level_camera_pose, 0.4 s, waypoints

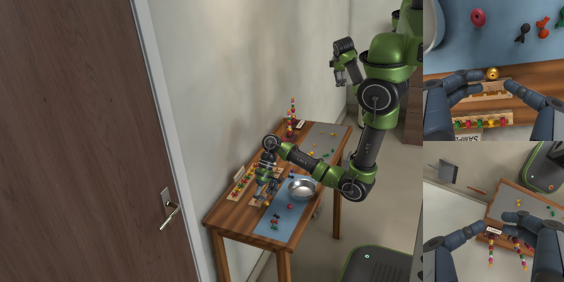R 528 851 1826, 0 100 0, -4 0 -100, 24, tips 0 -21 129, 12 20 130, -12 20 131. L 76 1041 1240, 0 100 0, -68 0 -74, 31, tips 0 24 129, 12 -23 131, -12 -23 131. Base. Camera 1880, -8 51 86, 99 15 0
R632713707500600500496500400024t500500500i500500500m500500500 L519760560500600500432500426031t500500500i500500500m500500500 B500500500

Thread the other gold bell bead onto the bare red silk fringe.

Rm500501500 L519770560500600500432500426031
